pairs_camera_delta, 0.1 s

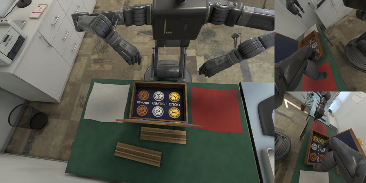R -25 -159 730, 11 43 89, 90 34 -28, 39, tips 15 9 124, 15 84 125, 6 44 74, -10 40 66, -21 39 60. L 385 -102 772, 11 43 89, 99 -5 -10, 39, tips 15 -9 124, 15 -84 125, 6 -43 74, -10 -40 66, -21 -39 59. Base. Camera 835, -11 -43 -89

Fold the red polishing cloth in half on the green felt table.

R: position x=-1 y=+5 z=+0 rotation rx=+0.3 ry=+0.1 rz=-0.1 grip=+1 thumb thumb_x=+0 thumb_y=+0 thumb_z=+0 middle middle_x=+0 middle_y=+0 middle_z=+0 ring ring_x=+0 ring_y=+0 ring_z=+0 little little_x=+1 little_y=+0 little_z=-1 | L: position x=-1 y=+5 z=+0 rotation rx=+0.4 ry=+0.1 rz=+0.0 grip=-1 thumb thumb_x=+0 thumb_y=+0 thumb_z=+0 index index_x=+0 index_y=+0 index_z=+0 middle middle_x=+0 middle_y=+0 middle_z=+0 ring ring_x=+0 ring_y=+0 ring_z=+0 little little_x=+0 little_y=+0 little_z=+0 | base forward=+1 left=+0 turn_left=-0.1
